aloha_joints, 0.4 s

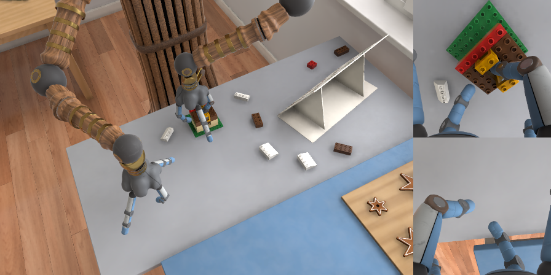R joints 57 58 -84 85 58 -92 -11, 718 -388 124, 0 0 -100, 79 61 0, 41, tips 0 -31 179, 144 0 159, 0 30 178, -146 0 158. L joints 9 77 -118 109 67 -69 17, 437 -100 75, 0 1 -100, 2 100 1, 44, tips 0 32 179, 140 0 163, 0 -31 179, -142 0 160. Torso joints 426. Base. Camera 1342 -357 1197, -56 18 -81, 42 90 -9
[0.156, 1.344, -2.063, 1.906, 1.167, -1.209, 0.292, 0.22, 0.000, 0.032, 0.179, 0.140, 0.000, 0.163, 0.000, -0.031, 0.179, -0.142, 0.000, 0.160, 0.988, 1.021, -1.467, 1.490, 1.011, -1.609, -0.197, 0.21, 0.000, -0.031, 0.179, 0.144, 0.000, 0.159, 0.000, 0.030, 0.178, -0.146, 0.000, 0.158, 0.426, 0.000, 0.000, 0.000]

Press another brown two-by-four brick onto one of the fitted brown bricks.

[0.158, 1.345, -2.062, 1.910, 1.168, -1.211, 0.294, 0.22, 0.000, 0.032, 0.178, 0.146, 0.000, 0.158, 0.000, -0.031, 0.179, -0.146, 0.000, 0.158, 0.988, 1.020, -1.467, 1.489, 1.011, -1.609, -0.197, 0.21, 0.000, -0.031, 0.179, 0.147, 0.000, 0.157, 0.000, 0.029, 0.178, -0.146, 0.000, 0.158, 0.426, 0.000, 0.000, 0.000]
